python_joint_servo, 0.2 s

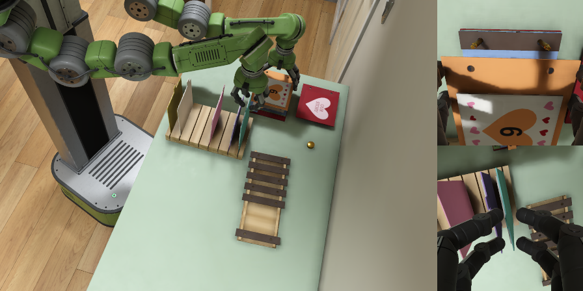R joints -34 49 39 21 54 -133 74, 581 165 230, 1 11 -99, 98 18 3, 12, tips 18 -14 147, 18 14 146, -18 14 146, -18 -14 147. L joints 26 17 43 44 47 -131 -139, 551 424 66, 0 1 -100, 95 33 0, 126, tips 18 75 145, 18 -74 146, -18 -74 146, -18 74 146. Torso joints 685. Base. Camera 904 -540 1219, -26 45 -85, 81 58 6
right.servo_j([-0.594, 0.859, 0.689, 0.364, 0.939, -2.319, 1.294])
right.gripper.move(0.012)
right.move_thumb(0.018, -0.014, 0.147)
right.move_index(0.018, 0.014, 0.146)
right.move_middle(-0.018, 0.014, 0.146)
right.move_ring(-0.018, -0.014, 0.147)
left.servo_j([0.446, 0.303, 0.755, 0.763, 0.827, -2.288, -2.424])
left.gripper.move(0.126)
left.move_thumb(0.018, 0.075, 0.145)
left.move_index(0.018, -0.074, 0.146)
left.move_middle(-0.018, -0.074, 0.146)
left.move_ring(-0.018, 0.074, 0.146)
torso.move(0.685)
base.move(0.000, 0.000, 0.000)

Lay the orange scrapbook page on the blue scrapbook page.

right.servo_j([-0.615, 0.875, 0.660, 0.363, 0.893, -2.378, 1.181])
right.gripper.move(0.013)
right.move_index(0.018, 0.015, 0.147)
right.move_middle(-0.018, 0.015, 0.146)
left.servo_j([0.446, 0.302, 0.756, 0.763, 0.829, -2.288, -2.424])
left.gripper.move(0.118)
left.move_thumb(0.018, 0.070, 0.147)
left.move_index(0.018, -0.062, 0.150)
left.move_middle(-0.018, -0.062, 0.150)
left.move_ring(-0.018, 0.054, 0.151)
